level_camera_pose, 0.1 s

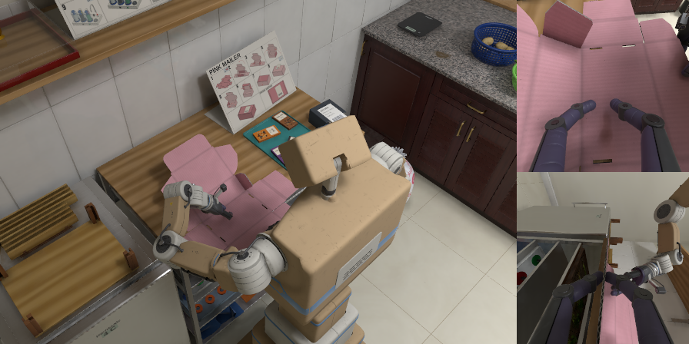R 41 1480 1024, -96 9 -26, -8 -100 -2, 0, tips 0 -5 145, 0 8 146. L -117 1447 1100, 41 82 39, 67 2 -74, 20, tips 0 19 146, 0 -18 146. Base. Camera 1484, 0 75 67, 100 0 0
R510870506404509474492400498000t500500500i500500500 L471862525541582539567502426020t500500500i500500500 B500500500

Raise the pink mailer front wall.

R510870506404509474492400497000t500513493i500481490 L471864526541583538568500427020
